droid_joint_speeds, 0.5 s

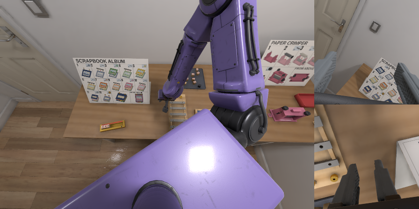R joints 132 18 3 137 19 28 -13, 368 -251 888, 29 1 -96, 52 84 17, 27. L joints 170 0 -77 144 131 -119 92, 330 436 1260, 96 -27 -7, -23 -92 32, 94. Torso joints 834. Base. Head -33 64. Camera 102 -33 1528, 36 -24 -90, -54 -84 0

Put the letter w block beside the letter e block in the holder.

[0.03, 0.04, -0.56, -0.31, -0.61, -0.37, -0.47, 0.68, 0.00, 0.00, 0.00, 0.00, 0.00, 0.00, 0.00, 0.00, 0.000, 0.000, 0.000, 0.000, 0.00, 0.00]
